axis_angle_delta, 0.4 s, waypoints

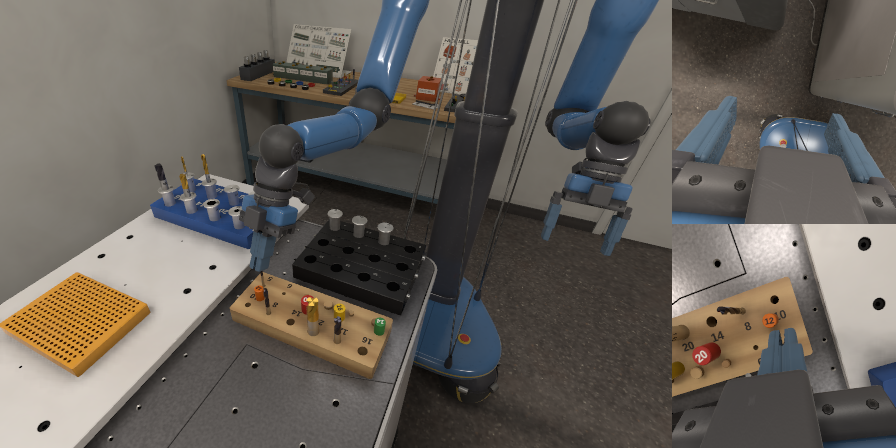R 669 -300 979, 38 -6 -92, -14 -99 0, 3. L 377 240 1013, 37 0 -93, 1 -100 0, 94. Base. Camera 1068 40 1449, -73 -33 -60, -42 91 1

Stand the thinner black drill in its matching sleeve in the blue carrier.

right position: -2.6 -3.0 7.6; rotation: 0.04 0.04 -1.00 5.7; gripper: 0.0
left position: 0.0 0.0 0.0
base: 0.0 0.0 0.0
